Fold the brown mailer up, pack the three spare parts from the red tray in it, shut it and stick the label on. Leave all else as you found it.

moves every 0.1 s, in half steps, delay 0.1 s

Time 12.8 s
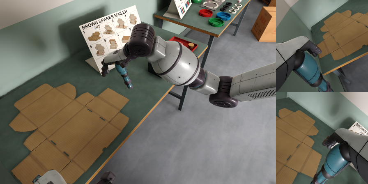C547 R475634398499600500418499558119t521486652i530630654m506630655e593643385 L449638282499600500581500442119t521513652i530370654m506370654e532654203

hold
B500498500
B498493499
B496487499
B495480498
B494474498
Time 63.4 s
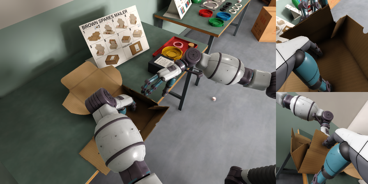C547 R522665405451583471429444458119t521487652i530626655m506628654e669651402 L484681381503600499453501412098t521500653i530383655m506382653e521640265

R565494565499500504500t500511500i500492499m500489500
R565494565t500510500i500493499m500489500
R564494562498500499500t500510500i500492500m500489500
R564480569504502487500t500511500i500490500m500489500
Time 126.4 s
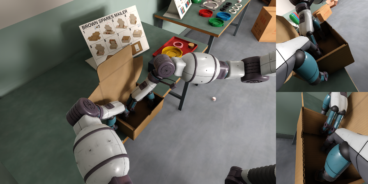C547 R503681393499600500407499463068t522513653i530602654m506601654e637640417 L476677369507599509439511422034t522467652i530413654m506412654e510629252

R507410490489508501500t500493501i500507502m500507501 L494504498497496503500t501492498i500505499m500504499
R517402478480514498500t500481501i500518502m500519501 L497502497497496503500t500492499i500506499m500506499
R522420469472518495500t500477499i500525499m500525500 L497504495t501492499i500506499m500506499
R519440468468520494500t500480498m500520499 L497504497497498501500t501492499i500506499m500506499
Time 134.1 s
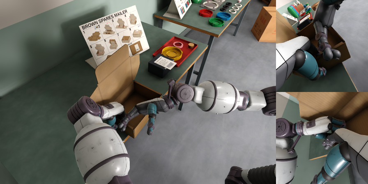C547 R496654346456509411420542544118t522486652i531628654m516621656e655658384 L474678367502600503442504418006t520453652i530427654m506427654e510628251

Rm487516496
Rm484518496
R498534506i498502499m482520495 Lm500504499
R498520508m480522495 Lt503494499
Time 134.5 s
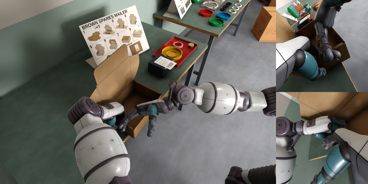C547 R496654346455510411419539545117t522486652i532628654m516620656e655658384 L474678367502600503442504418006t519453652i530427654m506427654e510628251

R498502508487498483500m479523494 Lt504494499m500503499
R496488507i499501500m479522494
R496476505m481520493
R503456499m482516494
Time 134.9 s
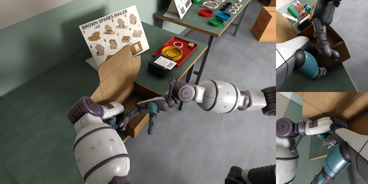C547 R496651346456510411420542544119t522486652i531630653m505632654e655658384 L474678368502600503442504419006t521453652i530426654m506427654e509628251

R510438495i499500500m487511495
R512450495i499500500m494503498
R505476497m508490504
Rm512487505
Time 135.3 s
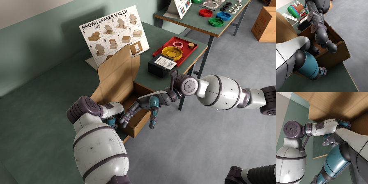C547 R498641345457509410422546542119t522486652i530630654m490644649e654658384 L474678368502600503442504419006t522453652i530426654m506427654e509628251

Rm511488504
R500502500m508494502
hold
Rm503499501
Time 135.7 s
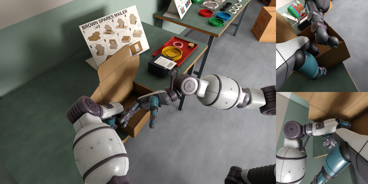C547 R498641345457508410422547542119t522486652i530630653m504631654e654658385 L474678368502600503442504419006t522453652i530426654m506427654e509628251

R503502499 L504504499
R503502499
hold
hold
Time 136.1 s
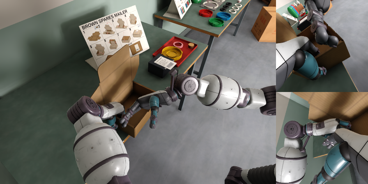C547 R498641345457508410422547542119t522486652i530630653m506631655e654658384 L474678368502600503442504419006t522453652i530426654m506427654e510628251

hold
hold
hold
hold
hold
hold
hold
hold
hold
hold
Lt503494498i500502499m500504498
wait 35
Lt504494499m500504499
hold
hold
hold
R522486528509492505500 Lt503491497i500504499m500505498
R543472556516484509500 Lt504483493i500510497m500508497
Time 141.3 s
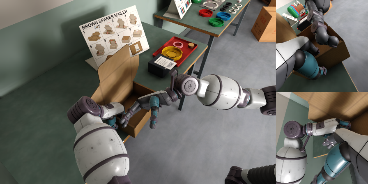C547 R498641345457508410422547542119t522486652i530630653m506631655e654658384 L474678368502600503442504419006t523452653i530426654m506427654e510628251

R546468567524480512500 Lt505474489i500515495m500511495
R532478552527476513500
R517484539529474515500
R511488533529472515500 Lt504475489i499514495
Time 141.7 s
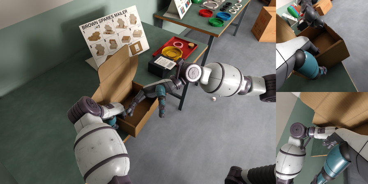C547 R506637355467519408414535538119t522486652i530630653m506630655e658651401 L475678368502600503442504419003t523451652i530427654m505428654e510628251

R507492530529472514500
R505492529529474514500 L498500499
R502494526529474514500 L498492499503500499500
R502492521529474515500 L498484499508500496500
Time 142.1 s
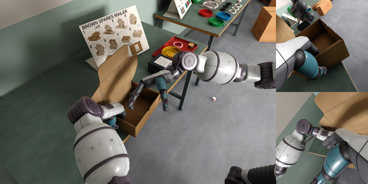C547 R509636361481535408405519527119t522486652i530630653m506630655e655644414 L474678368502600503442504419003t523451652i530427654m505428654e510628251

R500492519529474515500 L499480497508500494500
R500496519529474514500 L499480497508498494500
R500496519529474514500 L499478497508500494500
R500496519529474514500 L498480499508500494500
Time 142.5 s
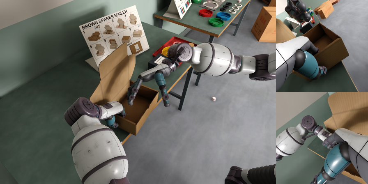C547 R509635366492552415401504511119t522486652i530630653m506630655e649638422 L474675367505600508442509419003t524450652i530426654m505428654e510628250

R499500516529474514500 L498488499t502477490i500517494
R497498516529476514500 L500496500
R498496514529476515500
R498498514529474514500
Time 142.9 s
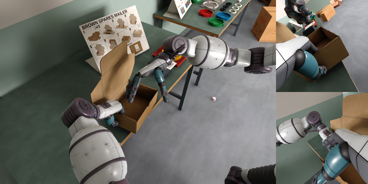C547 R509635370500568427400494494119t522486652i530630653m506630655e644633427 L474672367508599511443514419003t524450652i530425655m505428654e510628249

R498500512529474514500
R498500512529474514500
R498500512529474514500
R496498511529474514500
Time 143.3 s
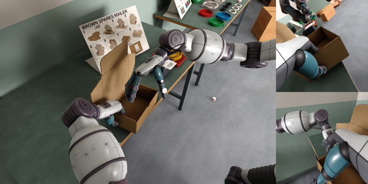C547 R509636373504582442404487474119t522486652i530630653m506630655e639628432 L474672368508599511443513419003t524450652i530425655m505428654e510628249

R497500510529476515500
R497502510529476515500
R497502510529474514500 Lt501478491m501511495
R497500510531474514500
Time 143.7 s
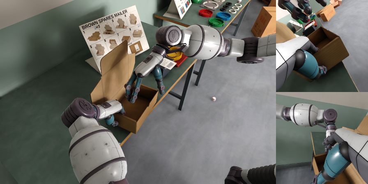C547 R508637376503592461412484455119t522486652i530630653m506630655e634624435 L474672367508599511443513419003t524450652i530425655m505428654e510628249

R498502508529474514500
R497502510529476514500
R497502510529474514500
R498502508527476513500
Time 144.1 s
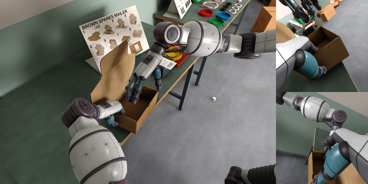C547 R508637379499598481423487437119t522486652i530630653m506630655e630619438 L474672367508599511443513419003t524450652i530425655m506428654e510628249

R499504504518484510500
hold
Lt500478490
hold
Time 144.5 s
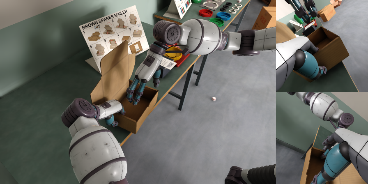C547 R507638380493600494432491427119t522486652i530630653m506630655e629617439 L474672367508599511443513419003t524450652i530425655m506428654e510628249

hold
R500500500
hold
R499498502 L500498500
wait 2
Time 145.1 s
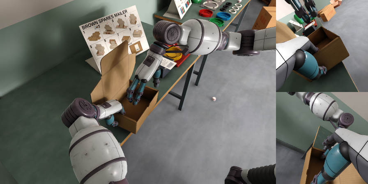C547 R507638381493600493432491427119t522486652i530630653m506630655e629617439 L474672367508599511443513419003t523450651i530426655m506428654e510628249

hold
Lt499478491i499517493m501511494
hold
Ri498500500m500487501
Ri495500499m500456489
Ri493500499m501433462
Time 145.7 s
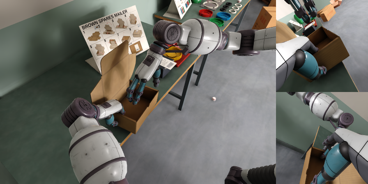C547 R507638381493600493432491427119t522486652i529630653m506628655e628617439 L474672367508599511443513419003t523450652i530426654m506428654e510628249

Ri494500499m502441446
Rm502469456 L500498500
hold
Rm501497491
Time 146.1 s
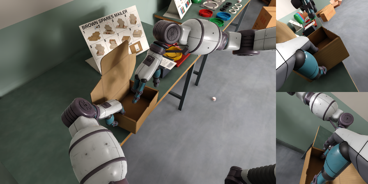C547 R507638381493600493432491427084t522486652i522625654m508556605e628617439 L474672368508599511443513419003t523450652i530426654m506428654e510628249

Rm500499493
hold
B502498500
B506492500
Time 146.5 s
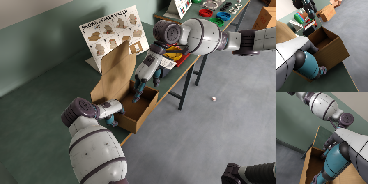C547 R507638381493600493432491427083t522486652i522625654m508554594e628617439 L474672367508599511443513419003t523450652i530426654m506428654e510628249

B512483500
B517475500
B521469499
B524467499
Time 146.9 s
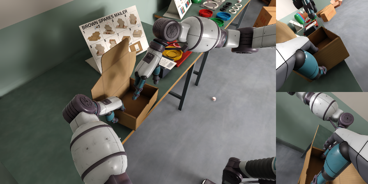C547 R507637387493600494432491427083t522486652i522625654m508554593e629617446 L474671374508599511443514419003t523450652i530426654m506428654e510628256

B524467499
Lt498478491 B522469500
R499500496 L499500497503500499500 B518474500
B513481500
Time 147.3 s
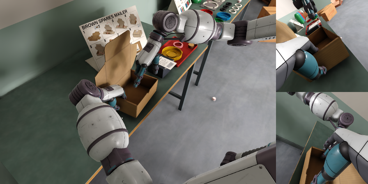C547 R508638404493600493432491428083t522486652i522625654m508554593e629617462 L475672391508599511442513419003t523450652i529426654m506428654e510628273

B507490500
hold
hold
hold
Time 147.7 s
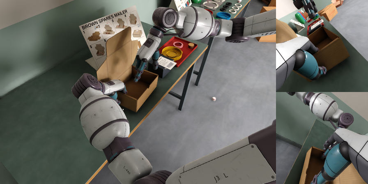C547 R508638411493600493432490428083t522486652i522625654m508554593e630617469 L475672398508599511442514419003t523450652i529426654m506428654e511628279

hold
hold
hold
hold
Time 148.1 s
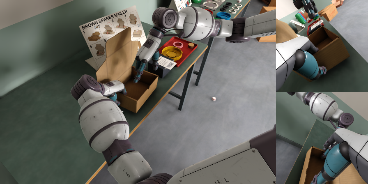C547 R508638410493600493432491428083t522486652i522625654m508554593e630617468 L475672397508599512442514419003t522450652i529426654m506428654e511628279

hold
hold
hold
L500500500500500500500
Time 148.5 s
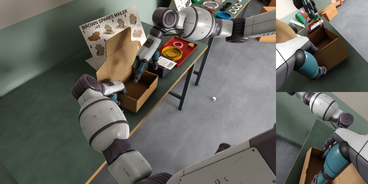C547 R508638410493600493432491428083t522486652i522625654m508554593e630617468 L475672397508599512442514419003t522450652i529426654m506428654e511628279

hold
hold
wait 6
Lt498479492m501512494
hold
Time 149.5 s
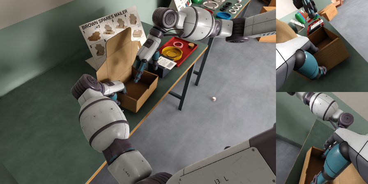C547 R508638410493600493432491428083t522486652i522625654m508554593e630617468 L475672397508599511442514419003t522450652i529426654m506428654e511628279

R503502509500502500500t500508501i500497500 L494500504500502500500
R519506544501508498500t500511501i500494500 L474500515500508500500
R535512582501514498500t500513501i500492500 L454498527502516501500
R544514606501516498500t499511501i499492499 L440498535503518499500
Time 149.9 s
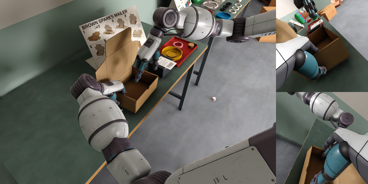C547 R509638413494600494430491429074t522493653i522620656m508554593e632616469 L473672398508599511441513421003t522451652i529426654m507428654e510627281

R545514609501516498500t499511500i499492499 L447500535500518500500
R546514605501516498500t500512500i500491499 L466510521
R547512601501516496500t500510497i500490496 L487520506
R547512601503516497500t501511491i501490491 L501526498496500505500
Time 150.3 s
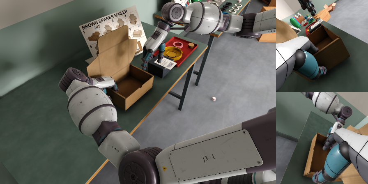C547 R518641435494600495423492437054t521507653i521609654m508554593e647613475 L463672404510599510432514428003t522451652i529426654m507428654e504622295

R547508601503516499500t502511484i502490486 L502518501493500508500
R547508603503516499500t503509484i503491485 L501516503488500511500
R549512604501514496500t502506489i503491490 L501516503489500509500t498484494i500511496m500509496
R549510604501514496500t501507495i502491495 L501510503t499495498i500503499m500502499
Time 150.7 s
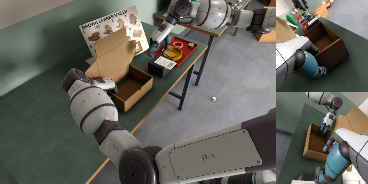C547 R527643455495600497416494446032t524522639i524594640m508554593e660609478 L463677404505600505432507427003t522451652i529427654m507428654e504622296

R549508602501514498500t500508498i501490499 Lt500500499i500499500m500499500
R552506601503514499500t499509499i500494500 L501502498t500500499i500499500
R554506599503512499500i500496500 Li500499500m500499500
R554502601503510499500t500502500 Lt500501500i500499500m500499500
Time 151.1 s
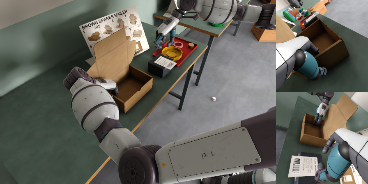C547 R537645476496600497411496454018t524530634i526583636m508554593e671604481 L463678404503600503431504427007t522453652i530425654m507427654e504622297

R554502599501510498500e541468511 Lt500503500i500496500m500496500
R554504599501510498500t500501500e537468510 Lt500510501i500491500m500492500
R554504599501510498500t500500499i500498499 Lt499515501i500489500m500490500
R555508597501510498500t501504498i501495498m500500497 Lt499512501i500493501
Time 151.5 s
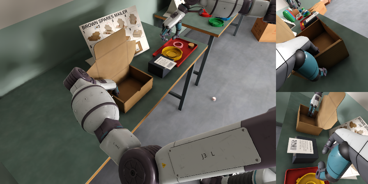C547 R548646496497600498408497461015t524533634i526582635m508554593e680598483 L463678404503600503431504427014t522457652i530421654m507423654e504622297

R556514600503512497500t500499500i500499500m500501500 L500490500t499506500
R555522597503512497500t500501501i500501501 L500452500i500501500
R552526599503512499500t500500501 L498410499500498500500i500502500m499500501
R551532596501510498500m500500501 L496388492499492497500
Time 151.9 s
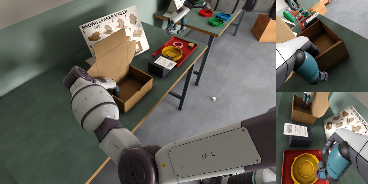C547 R558648516498600499405498468013t524534633i526580635m508554592e685595483 L463675404503600503431504427033t521468653i530414655m506415654e504622296

R550540594501510496500i500501500 L497396482496482494500
R547546591503512497500 L493416470493472489500
R541546580503512499500e491502501 L490434465494466487500
R526532550 L488452460492464487500
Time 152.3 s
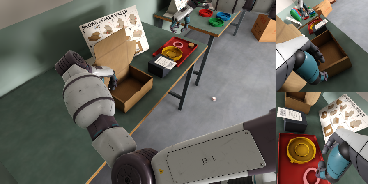C547 R568656535499600499403499475013t524535633i526582636m508554593e684595483 L462654401505600501440504420032t521468653i530416655m506415655e500617290

R508510520503502499500 L489462461494464487500
L488470460494462487500
L489476461494462487500
L489478461492464487500
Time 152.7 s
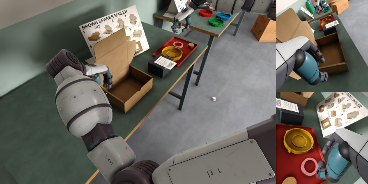C547 R572660542500600499402500478013t524535633i526582636m508554593e683595483 L461646393514599499463504407032t521468653i530416655m506415655e500616281

L489482461494464487500
L489484463494462487500
L490486465493466489500
L495492477496480492500
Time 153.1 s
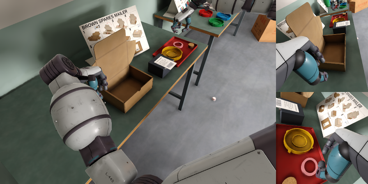C547 R571660542500600500402500478013t524535633i526582636m508554593e684595483 L459642385523597499489502401032t521468653i530416655m506416655e502616271

L497498491499492497500
hold
L499500502
hold
